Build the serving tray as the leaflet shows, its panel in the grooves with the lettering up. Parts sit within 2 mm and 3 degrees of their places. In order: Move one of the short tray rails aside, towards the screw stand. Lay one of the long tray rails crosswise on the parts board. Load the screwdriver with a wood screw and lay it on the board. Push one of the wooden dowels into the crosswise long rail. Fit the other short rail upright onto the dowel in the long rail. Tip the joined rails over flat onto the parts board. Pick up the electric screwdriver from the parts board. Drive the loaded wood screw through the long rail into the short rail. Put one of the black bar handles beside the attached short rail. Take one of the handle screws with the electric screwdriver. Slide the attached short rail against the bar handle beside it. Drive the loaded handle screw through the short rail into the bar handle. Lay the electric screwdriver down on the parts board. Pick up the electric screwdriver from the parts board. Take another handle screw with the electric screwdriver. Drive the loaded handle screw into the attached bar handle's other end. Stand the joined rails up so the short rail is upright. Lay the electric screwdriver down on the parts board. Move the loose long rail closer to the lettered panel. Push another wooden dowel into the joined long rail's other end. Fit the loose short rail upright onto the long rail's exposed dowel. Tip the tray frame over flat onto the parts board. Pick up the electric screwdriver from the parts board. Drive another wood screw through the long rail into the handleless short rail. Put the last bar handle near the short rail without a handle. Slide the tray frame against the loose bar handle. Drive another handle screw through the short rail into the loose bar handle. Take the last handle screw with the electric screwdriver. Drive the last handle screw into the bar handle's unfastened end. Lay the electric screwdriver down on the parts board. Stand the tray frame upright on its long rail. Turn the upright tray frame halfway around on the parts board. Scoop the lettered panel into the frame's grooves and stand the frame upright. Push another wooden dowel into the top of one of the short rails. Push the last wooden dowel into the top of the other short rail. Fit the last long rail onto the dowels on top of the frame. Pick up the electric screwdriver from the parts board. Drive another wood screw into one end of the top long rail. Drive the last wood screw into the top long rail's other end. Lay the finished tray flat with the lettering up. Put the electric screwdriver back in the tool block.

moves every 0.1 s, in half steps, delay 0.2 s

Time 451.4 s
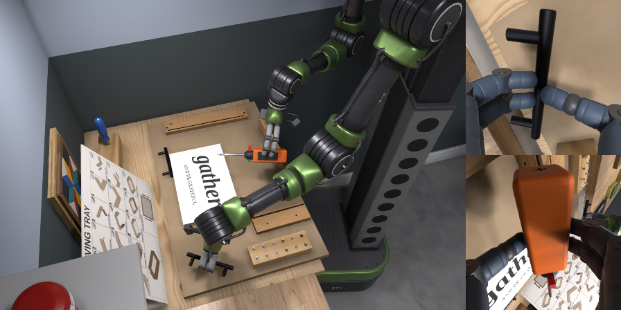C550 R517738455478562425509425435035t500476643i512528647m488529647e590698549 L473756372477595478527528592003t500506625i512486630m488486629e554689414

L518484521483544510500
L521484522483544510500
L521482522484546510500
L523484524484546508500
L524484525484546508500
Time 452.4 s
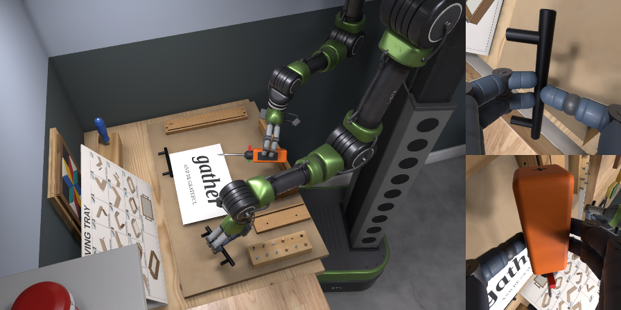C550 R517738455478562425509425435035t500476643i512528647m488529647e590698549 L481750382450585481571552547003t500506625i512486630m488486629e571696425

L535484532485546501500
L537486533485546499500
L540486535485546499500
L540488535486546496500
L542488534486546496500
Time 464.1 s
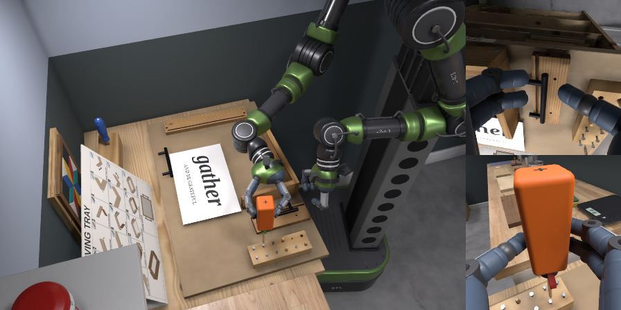C550 R512716386491519402400499509035t500477642i512529647m488529647e553683506 L549747419480598507523511403027t500523629i512478631m488478631e641682438

hold
hold
R502496506500500500500
hold
hold
R503496503
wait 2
R503504503
R503508503
R503512503
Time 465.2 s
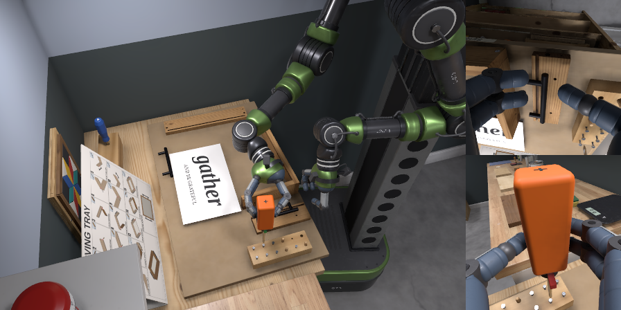C550 R512716387491519402400499509035t500477642i512529647m488529647e554683506 L549747419480598507523511403027t500523629i512478631m488478631e641682439

R503510503
hold
hold
hold
R503498501
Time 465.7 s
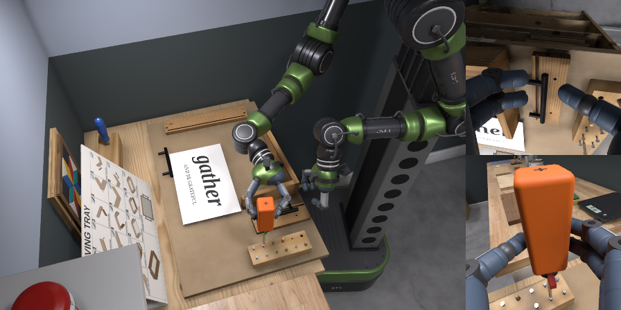C550 R512718387491519402400499509035t500477642i512529647m488529647e553683506 L549747419480598507523511403027t500523629i512478631m488478631e641682439

hold
R503500501
R503502501
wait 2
R501502504
hold
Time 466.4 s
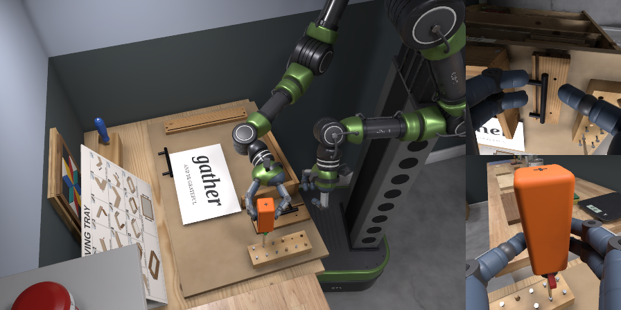C550 R512719387491519402400499509035t500477642i512529647m488529647e553682506 L549747419480598507523511403027t500523629i512478631m488478631e641682439

hold
R503502503
hold
hold
hold
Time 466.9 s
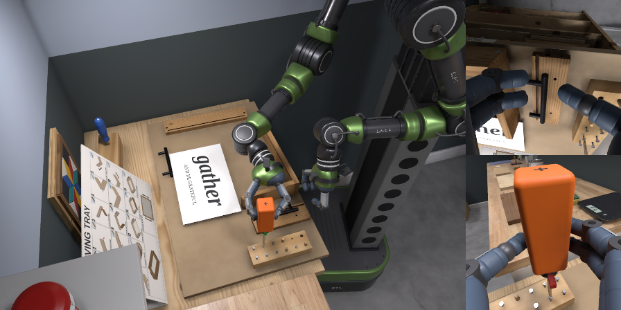C550 R512719387491519402400499509035t500477642i512529647m488529647e553682506 L549747419480598507523511403027t500523629i512478631m488478631e641682439

hold
hold
hold
R501500502
hold
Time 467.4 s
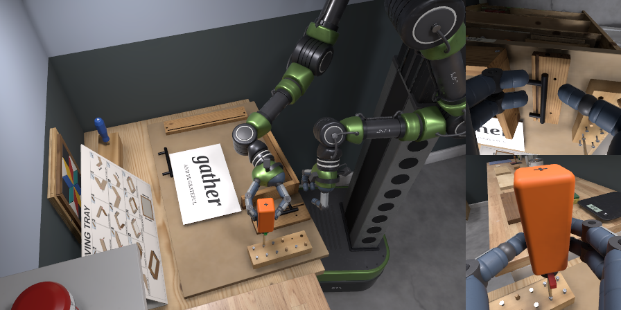C550 R512719387491519402400499509035t500477642i512529647m488529647e553682506 L549747419480598507523511403027t500523629i512478631m488478631e641682439

hold
R503500503
hold
hold
hold
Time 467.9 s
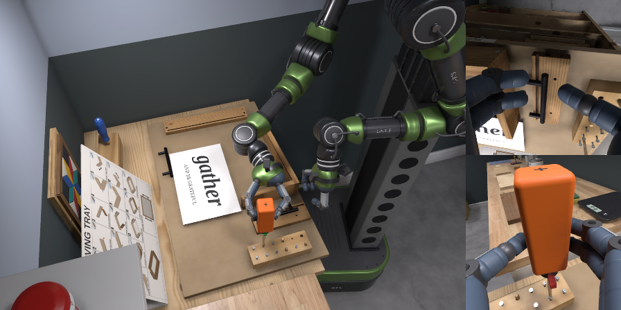C550 R512719387491519402400499509035t500477642i512529647m488529647e553682506 L549747419480598507523511403027t500523629i512478631m488478631e641682439

R501484502
R501470502
R501452502
R503444501
R503442503
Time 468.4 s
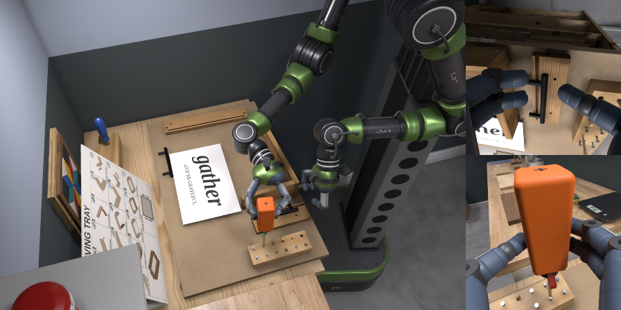C550 R512716387491519402400499509035t500477642i512529647m488529647e554683506 L549747419480598507523511403027t500523629i512478631m488478631e641682439

R503444503
R503460503
hold
R503492501
hold
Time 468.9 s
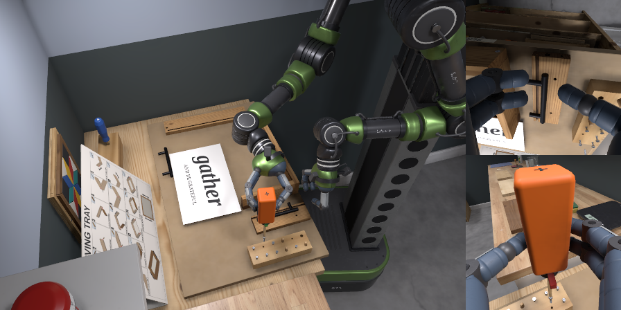C550 R512707387491519402400499509035t500477642i512529647m488529647e555684508 L549747419480598507523511403027t500523629i512478631m488478631e641682439

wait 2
Lt500502502i500498502m500498502
Lt500514511i500487510m500487510
Lt500533518i500468517m500468517
Lt500544514i500460514m500460514
Lt500538505i500465506m500465506
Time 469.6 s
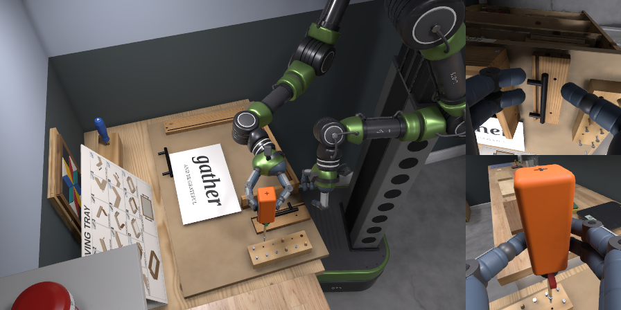C550 R512707387491519402400499509035t500477642i512529647m488529647e555684508 L549747419480598507523511403069t500544644i512458645m488458645e641682439

Lt500522499
Lt500510498i500487498m500487498
hold
hold
R505490502496498506500 L512502517501496504500t500491500i500509500m500510500
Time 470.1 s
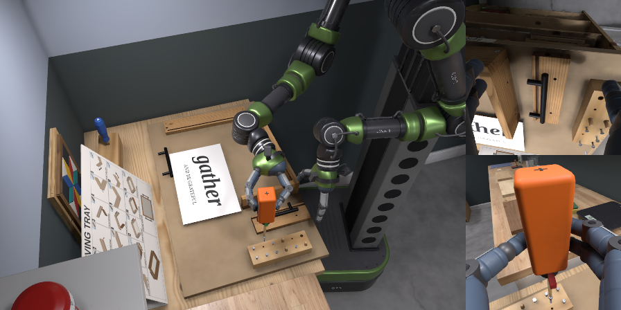C550 R512707387491519402400499509035t500477642i512529647m488529647e555684508 L549747419480598507523511403126t500575645i512428647m488428647e641682439

R511484502491494510500 L524506532503490509500t500487500i500512500m500513500
R518478502485492518500 L539512550505484513500t500488500i500511500m500512500
R524476502480490522500 L549516561506480517500t500489500i500510500m500511500
R526478501479488524500 L551518560506480517500t500488500i500511500m500512500
R526482501478488523500 L547518555506482517500t500488500i500511500m500512500
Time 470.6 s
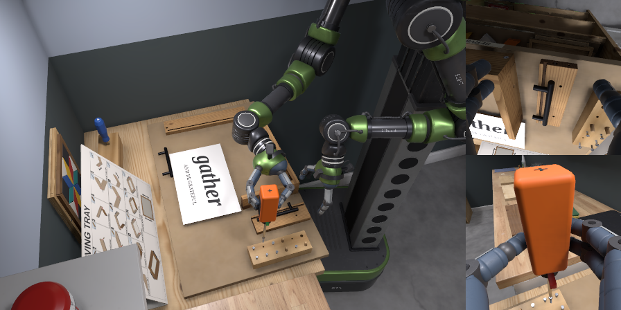C550 R514704387494512401400492505035t500477642i512529647m488529647e556685508 L553749426474596507529515406104t500561646i512440647m488441647e647677426

R526486501478488523500 L540518547505484515500t500489500i500510500m500511500
R529492503477486525500 L534516543507486513500t500489500i500511500m500512500
R534500505476484528500 L528514537506488511500t500488500i500511500m500512500
R536506504474484528500 L520508527t500488500i500511500m500512500
R537512504472484529500 Lt500488500i500511500m500512500
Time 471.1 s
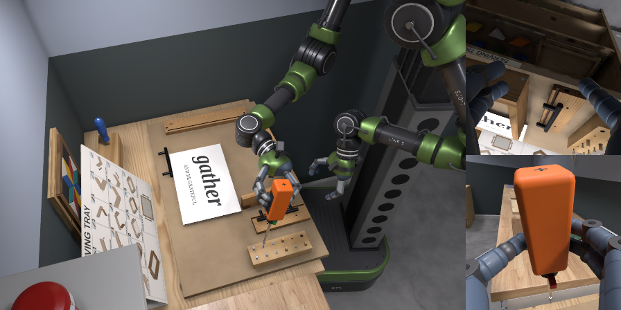C550 R521702387504494400404473498035t500477642i512529647m488529647e556685508 L561753435462592507538523411065t500542646i512458647m488461647e635673390

R537516504471484532500 L507500508t500488500i500512500m500512500
R537518504473484531500 Lt500493500i500512500m500505500
R533518503475484530500 Lt500494500i500506500m500506500
R526516501478486527500 Lt500496500i500506500
R520512501482488521500 Lt500491497i500506498m500508498
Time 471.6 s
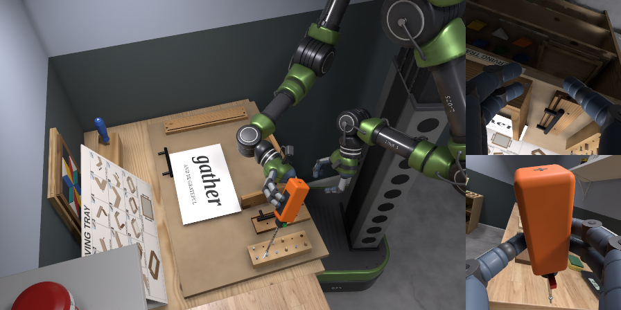C550 R528705387518477404412452495035t500477642i512529647m488529647e554682504 L562753437461592507539524411039t500528646i512472647m488473647e629673385

R515508501486492515500 Lt500498499i500502499m500501499
R510504503 Li500501500
R507500502496498506500 Lm500498501
Lt500502501
R503498503
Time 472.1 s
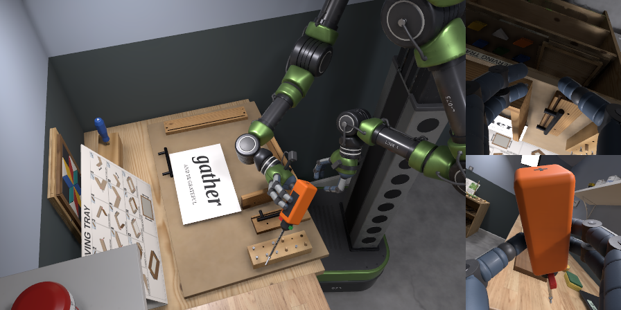C550 R530707387524471407417445495035t500477642i512529647m488529647e551678500 L562753437462592508539524411033t500525645i512475647m488475646e629673385

hold
hold
Rt500534482i500467487m500468488 B499499505
B496498518
B492495536
B488493552
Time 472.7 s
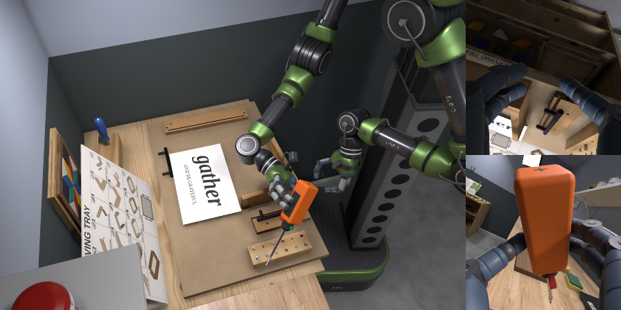C550 R532707386527472408417444493035t500477642i512529647m488529647e551678499 L563753436462592507541524412034t500526645i512475647m488475647e632673386

B486491561
B486491563
B487491558
R497496503 B490493546
B494496527
